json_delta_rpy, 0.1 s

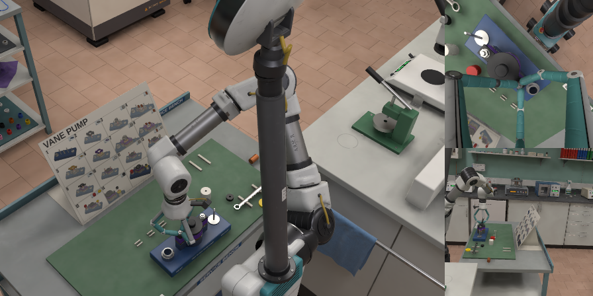R 368 -6 87, 0 -8 -100, -23 97 -8, 9, tips 0 -9 164, 11 2 167, -8 9 167. Camera -281 596 1375, 45 -53 -72, -73 -68 5

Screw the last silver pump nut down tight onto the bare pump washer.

{"arm": {"grip": 0.08, "index": {"index_x": -0.5, "index_y": 1.8, "index_z": 0.0}}}
